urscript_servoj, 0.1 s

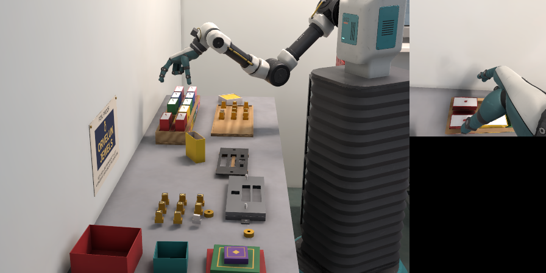R joints 41 7 86 -8 -84 55, 645 -309 236, 33 27 -90, 63 -77 0, 96, tips 15 -12 123, 23 105 124, 6 107 125, -10 41 66, -21 39 59. Torso joints 387. Base. Camera 1449 1568 738, -42 -84 -34, -90 44 0
servoj([0.7081, 0.1163, 1.4940, -0.1382, -1.4580, 0.9548])
rq_move(0)
set_thumb([0.015, -0.012, 0.123])
set_index([0.023, 0.105, 0.124])
set_middle([0.006, 0.107, 0.125])
set_ring([-0.010, 0.041, 0.066])
set_little([-0.021, 0.039, 0.059])
set_torso([0.387])
set_base([0.000, 0.000, 0.0000])

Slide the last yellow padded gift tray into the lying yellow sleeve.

servoj([0.7082, 0.1159, 1.4923, -0.1394, -1.4567, 0.9550])
set_ring([-0.010, 0.040, 0.066])
set_base([0.007, 0.001, -0.0965])
